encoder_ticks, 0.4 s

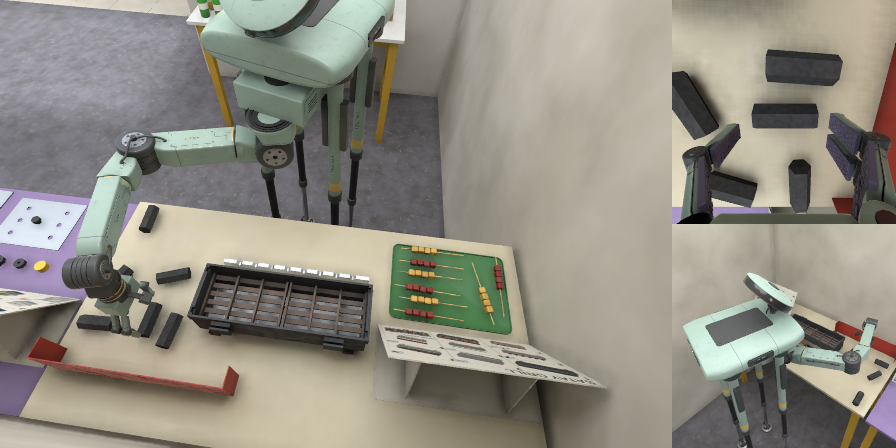R joints 59 96 -88 90 -84 91 -75, 766 -133 68, 0 0 -100, 96 27 0, 101. Torso joints 605. Base. Camera 864 457 985, -52 -21 -83, -40 92 2
2722,3136,1042,3074,1091,3088,1198,101,605,0,0,2048

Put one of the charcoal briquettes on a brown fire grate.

2717,3133,1034,3074,1083,3085,1198,101,605,0,0,2048
